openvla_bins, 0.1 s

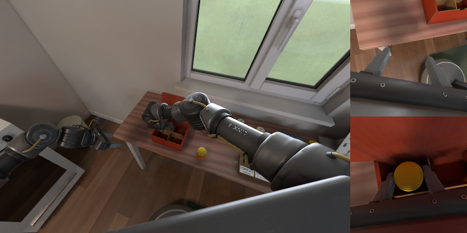R -54 54 867, 21 12 97, 93 28 -23, 55. L -314 121 691, 40 21 89, 72 53 -45, 74. Base. Camera 764, 0 -64 -77

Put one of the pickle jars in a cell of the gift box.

128 128 129 128 128 128 115 128 128 128 128 128 128 172 128 128 128
